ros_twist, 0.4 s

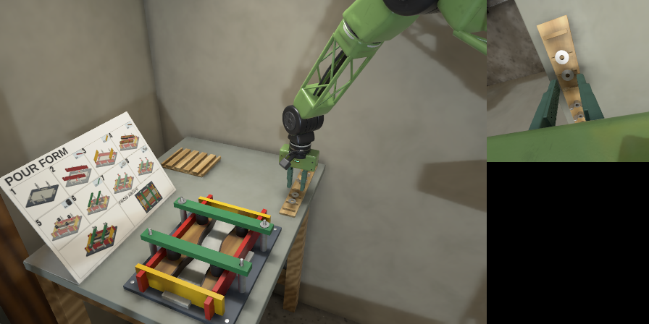R 977 -174 45, 0 0 -100, 90 43 0, 32. Base. Camera 417 516 663, 66 -55 -51, -65 -76 0

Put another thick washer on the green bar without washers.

twist: {linear: {x: -0.001, y: 0.000, z: -0.010}, angular: {x: 0.00, y: 0.00, z: 0.00}}
gripper: {position: 0.032}
cmd_vel: {linear: {x: 0.000, y: 0.000}, angular: {z: 0.000}}
